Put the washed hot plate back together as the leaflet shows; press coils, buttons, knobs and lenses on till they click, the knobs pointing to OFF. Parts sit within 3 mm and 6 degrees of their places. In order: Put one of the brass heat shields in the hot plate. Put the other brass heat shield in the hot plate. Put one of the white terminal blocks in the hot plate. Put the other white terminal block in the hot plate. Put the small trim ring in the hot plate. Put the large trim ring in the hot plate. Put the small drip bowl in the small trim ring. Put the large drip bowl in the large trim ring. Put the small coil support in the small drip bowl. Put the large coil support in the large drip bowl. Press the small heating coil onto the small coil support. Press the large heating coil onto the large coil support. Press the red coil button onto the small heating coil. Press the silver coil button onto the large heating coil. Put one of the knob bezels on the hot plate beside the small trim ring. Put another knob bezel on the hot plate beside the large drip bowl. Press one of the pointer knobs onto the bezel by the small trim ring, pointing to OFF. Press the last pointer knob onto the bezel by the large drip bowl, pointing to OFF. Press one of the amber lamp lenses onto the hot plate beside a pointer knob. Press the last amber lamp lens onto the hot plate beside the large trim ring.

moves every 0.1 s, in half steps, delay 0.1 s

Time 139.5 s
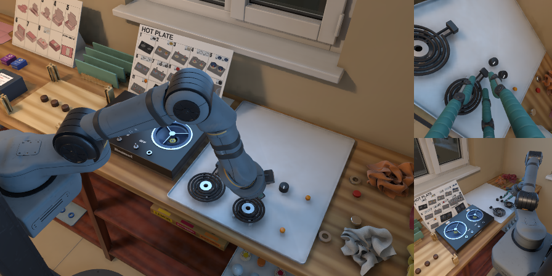C545 R538728423527584547542445573038e491614392

R503504496500502500500
hold
R500500500
hold
hold
R499508506
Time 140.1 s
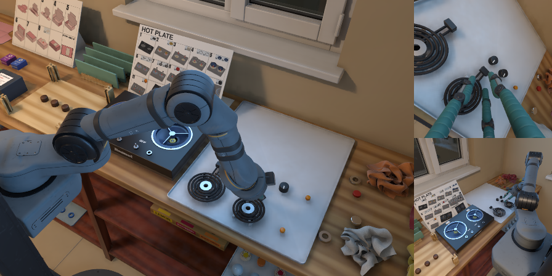C545 R538729423528584547542445572038e491614392

R500516512
R501518515
R503518513
R507526516
R511530517500500500476
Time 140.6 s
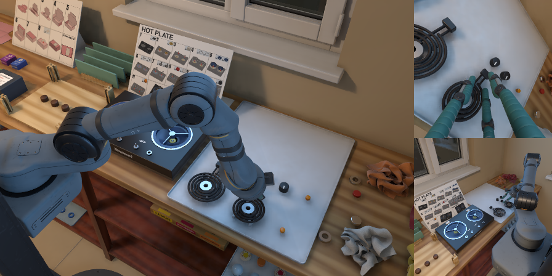C545 R538733426528584547542445572038e493619395

R506522511
R501510504
hold
hold
hold
